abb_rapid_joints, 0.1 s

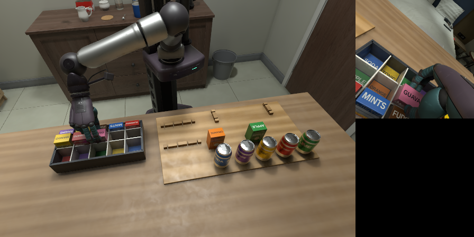R joints 23 55 -70 86 91 73 -89, 389 -474 87, 1 1 -100, 94 -33 1, 32, tips 15 23 124, 24 70 125, 6 70 125, -10 43 55, -22 42 51. Torso joints 560. Base. Camera 905 -419 623, -59 31 -74, 49 87 -3
MoveAbsJ [23.4,55.2,-70.3,85.8,91.4,73.1,-89.4], vmax, fine, tool0;
g_MoveTo 32.1;
Set_thumb [15.3,22.8,124.2];
Set_index [23.8,70.0,125.4];
Set_middle [5.7,69.8,125.2];
Set_ring [-10.0,43.3,55.4];
Set_little [-21.7,41.9,50.7];
Set_torso [559.9];
Set_base [0.0,0.0,0.0];

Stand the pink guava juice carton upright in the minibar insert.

MoveAbsJ [23.3,54.8,-70.6,85.5,90.8,73.3,-88.9], vmax, fine, tool0;
g_MoveTo 32.0;
Set_thumb [15.8,21.7,124.2];
Set_index [23.8,71.0,125.9];
Set_middle [5.7,70.3,125.2];
Set_ring [-10.1,43.6,55.2];
Set_little [-21.3,41.8,50.7];
